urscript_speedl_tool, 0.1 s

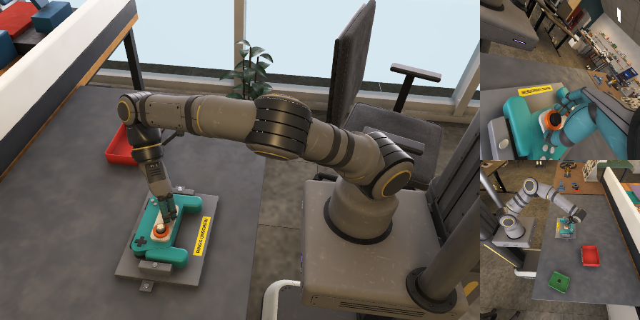R -149 619 487, 0 100 0, 32 0 -95, 38, tips 13 14 104, 20 65 105, 5 64 105. Base. Camera 1560, 1 70 72, 100 -1 0

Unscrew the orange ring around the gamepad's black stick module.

speedl(in_tool([0.008, -0.002, 0.005, 0.00, 0.00, 2.21]), a=5)
rq_move(134)
set_thumb([0.000, 0.000, 0.000])
set_index([0.000, 0.000, 0.000])
set_middle([0.000, 0.000, 0.000])
set_base([0.000, 0.000, 0.00])
